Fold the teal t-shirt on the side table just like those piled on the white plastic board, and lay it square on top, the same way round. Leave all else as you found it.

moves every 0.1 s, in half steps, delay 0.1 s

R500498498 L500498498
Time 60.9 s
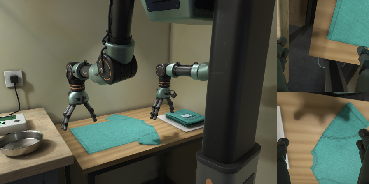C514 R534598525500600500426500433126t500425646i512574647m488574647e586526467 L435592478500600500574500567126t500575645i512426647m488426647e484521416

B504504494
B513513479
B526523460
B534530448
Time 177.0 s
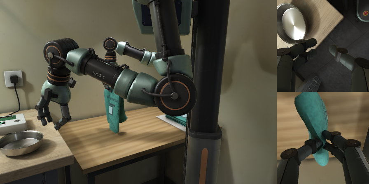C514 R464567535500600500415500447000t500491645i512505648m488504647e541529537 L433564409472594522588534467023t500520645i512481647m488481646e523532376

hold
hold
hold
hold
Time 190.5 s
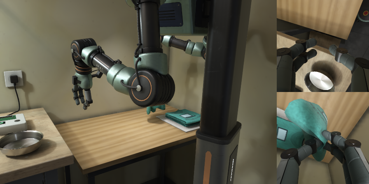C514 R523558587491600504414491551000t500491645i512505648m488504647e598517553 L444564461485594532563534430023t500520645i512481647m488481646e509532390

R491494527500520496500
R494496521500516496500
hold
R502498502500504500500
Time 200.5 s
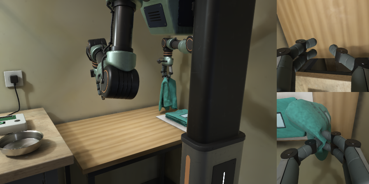C514 R549566620500600500446500584000t500491645i512505648m488504647e578506545 L458564498500594535527534410023t500520645i512481647m488481646e487532406

hold
hold
hold
hold
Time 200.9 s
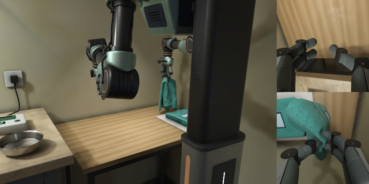C514 R549566620500600500446500584000t500491645i512505648m488504647e578506545 L458564498500594535527534410023t500520645i512481647m488481646e487532406

hold
hold
hold
hold
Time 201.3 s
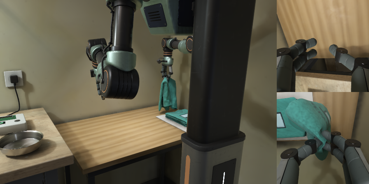C514 R549566620500600500446500584000t500491645i512505648m488504647e578506545 L458564498500594535527534410023t500520645i512481647m488481646e487532406

hold
hold
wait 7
R498494502504500502500 L501502492
R493492507507500505500 L502506486498498500500
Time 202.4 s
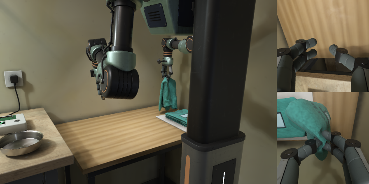C514 R549566621499600501446499584000t500491645i512505648m488504647e578506545 L458565498500594535527534410023t500520645i512481647m488481646e486532406

R491492511509500505500 L504510482
R491492511511500507500 L504510482498498500500
R488494513513500510500 L504512478498498500500
R488496515515500510500 L502512478496496500500
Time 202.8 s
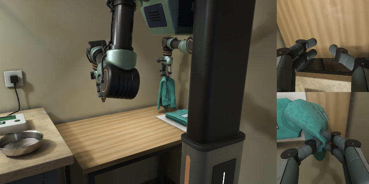C514 R547565623495600507446491584000t500491645i512505648m488504647e579507545 L459567495500594534528532410023t500520645i512481647m488481646e487531403

R486498519517500510500 L503514476
R486502519517500510500 L503516476498496500500
R488508519517500510500 L505518472496496500500
R490514515519500512500 L505518472496496500500
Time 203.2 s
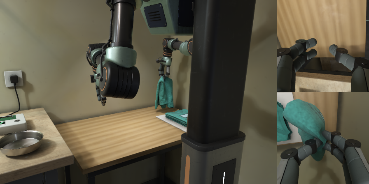C514 R543566628487597520447476582000t500491645i512505648m488504647e580510542 L460571490499595531531530410023t500520645i512481647m488481646e487529398

R497522506519500512500 L505516472496496500500
R505530493515500510500 L505516470496496500500
R512536479513500508500 L505518470496496500500
R518538470511500507500 L503518470496496500500
